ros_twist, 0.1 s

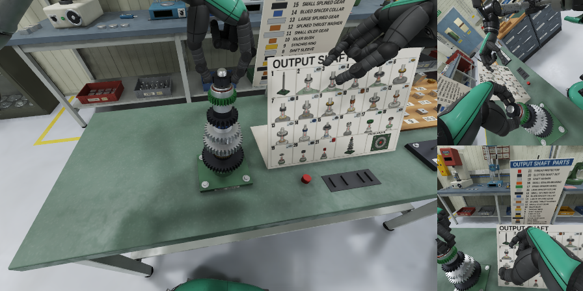R 501 -157 300, 0 61 -79, 100 0 0, 32, tips 16 15 125, 15 79 126, 6 44 74, -10 40 66, -21 39 60. L 470 41 298, -1 1 -100, -16 99 1, 32, tips 18 -24 124, 24 -70 125, 6 -71 125, -10 -40 62, -21 -39 57. Base. Camera 192 11 430, 66 9 -75, 11 -99 -3

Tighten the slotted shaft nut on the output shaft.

right_twist: {linear: {x: 0.000, y: 0.000, z: 0.000}, angular: {x: 0.00, y: 0.00, z: 0.00}}
right_gripper: {position: 0.032}
right_thumb: {thumb_x: 0.000, thumb_y: 0.000, thumb_z: 0.000}
right_index: {index_x: 0.000, index_y: 0.000, index_z: 0.000}
right_middle: {middle_x: 0.000, middle_y: 0.000, middle_z: 0.000}
right_ring: {ring_x: 0.000, ring_y: 0.000, ring_z: 0.000}
right_little: {little_x: 0.000, little_y: 0.000, little_z: 0.000}
left_twist: {linear: {x: -0.001, y: -0.008, z: 0.002}, angular: {x: 0.02, y: 0.02, z: 2.21}}
left_gripper: {position: 0.033}
left_thumb: {thumb_x: 0.000, thumb_y: 0.000, thumb_z: 0.000}
left_index: {index_x: 0.000, index_y: 0.000, index_z: 0.000}
left_middle: {middle_x: 0.000, middle_y: 0.000, middle_z: 0.000}
left_ring: {ring_x: 0.000, ring_y: 0.000, ring_z: 0.000}
left_little: {little_x: 0.000, little_y: 0.000, little_z: 0.000}
cmd_vel: {linear: {x: 0.000, y: 0.000}, angular: {z: 0.00}}
